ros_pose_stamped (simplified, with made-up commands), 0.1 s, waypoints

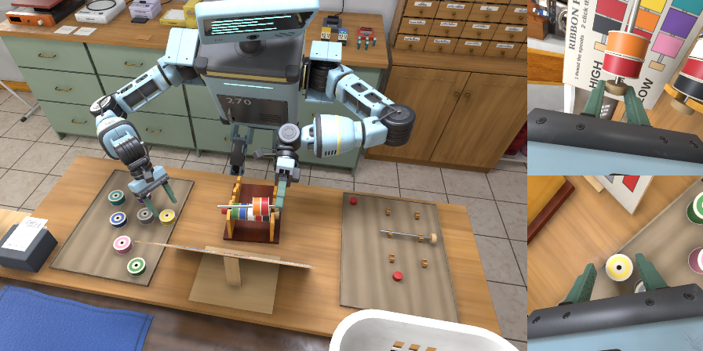R 547 -205 79, 26 43 -87, 86 -51 0, 62. L 578 169 205, 92 0 -40, -40 -7 -91, 30. Base. Camera 1169 232 955, -67 -12 -73, -18 98 0
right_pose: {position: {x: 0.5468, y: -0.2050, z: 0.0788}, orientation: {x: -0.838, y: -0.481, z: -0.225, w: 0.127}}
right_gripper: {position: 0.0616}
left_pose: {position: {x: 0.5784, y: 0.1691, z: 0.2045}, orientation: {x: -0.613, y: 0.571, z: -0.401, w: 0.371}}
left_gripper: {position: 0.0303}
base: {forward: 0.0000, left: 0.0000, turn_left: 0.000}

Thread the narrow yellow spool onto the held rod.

right_pose: {position: {x: 0.5471, y: -0.2059, z: 0.0705}, orientation: {x: -0.839, y: -0.480, z: -0.224, w: 0.126}}
left_pose: {position: {x: 0.5784, y: 0.1682, z: 0.2049}, orientation: {x: -0.613, y: 0.570, z: -0.401, w: 0.371}}
left_gripper: {position: 0.0001}
base: {forward: 0.0000, left: -0.0005, turn_left: 0.000}
